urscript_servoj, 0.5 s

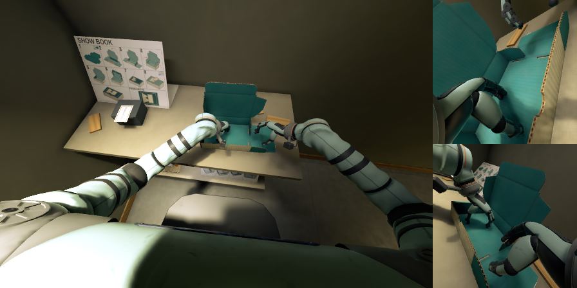R joints 23 50 -32 111 77 -53 31, 436 -144 82, -9 41 -91, 87 48 13, 45, tips 13 11 104, 18 68 105, 3 68 105. L joints 32 16 -40 94 39 -79 44, 474 16 14, 0 0 -100, -87 50 0, 60, tips 12 -2 104, 18 -76 105, 3 -74 104. Torso joints 273. Base. Head 6 56. Camera 106 6 603, 47 5 -88, 10 -100 -1
servoj([0.3932, 0.8690, -0.5601, 1.9391, 1.3380, -0.9327, 0.5344]) # right
rq_move(113) # right
set_thumb([0.013, 0.011, 0.104]) # right
set_index([0.018, 0.068, 0.105]) # right
set_middle([0.003, 0.068, 0.105]) # right
servoj([0.5561, 0.2718, -0.6975, 1.6347, 0.6775, -1.3802, 0.7643]) # left
rq_move(65) # left
set_thumb([0.012, -0.002, 0.104]) # left
set_index([0.018, -0.076, 0.105]) # left
set_middle([0.003, -0.074, 0.104]) # left
set_torso([0.273])
set_base([0.000, 0.000, 0.0000])
set_head([0.0967, 0.9819])

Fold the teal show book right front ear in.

servoj([0.3805, 0.9023, -0.6006, 2.0026, 1.3478, -0.9252, 0.3543]) # right
rq_move(112) # right
set_index([0.018, 0.067, 0.105]) # right
set_middle([0.003, 0.069, 0.105]) # right
servoj([0.5476, 0.2741, -0.7079, 1.6106, 0.6605, -1.3429, 0.7505]) # left
rq_move(70) # left
set_thumb([0.013, -0.004, 0.105]) # left
set_index([0.018, -0.075, 0.106]) # left
set_middle([0.003, -0.075, 0.105]) # left
